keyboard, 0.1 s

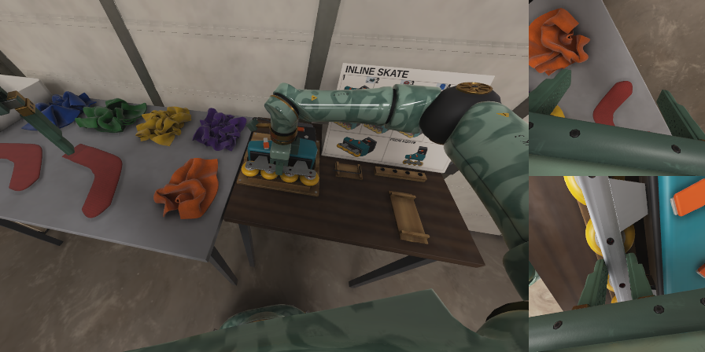R 48 440 369, 1 100 0, 19 -1 98, 25. L -366 207 182, 0 100 0, -81 0 -59, 110. Base. Camera 1315, 0 80 61, 100 0 0

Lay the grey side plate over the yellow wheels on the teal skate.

R> f1 x25
